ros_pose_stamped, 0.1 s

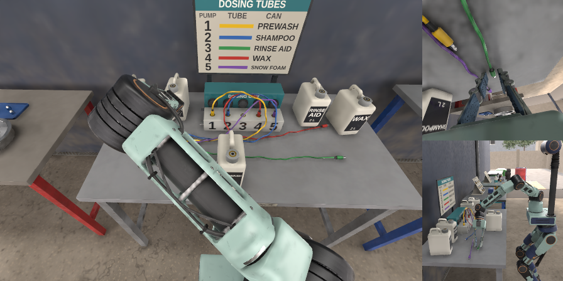R 505 439 815, -1 55 -83, -100 0 0, 30. Base. Camera -2 138 1451, 66 2 -75, 3 -100 0
pose: {position: {x: 0.5053, y: 0.4390, z: 0.8149}, orientation: {x: -0.678, y: 0.676, z: 0.207, w: 0.202}}
gripper: {position: 0.0296}
base: {forward: 0.0000, left: 0.0000, turn_left: 0.000}

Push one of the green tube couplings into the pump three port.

pose: {position: {x: 0.5053, y: 0.4410, z: 0.8069}, orientation: {x: -0.677, y: 0.676, z: 0.206, w: 0.205}}
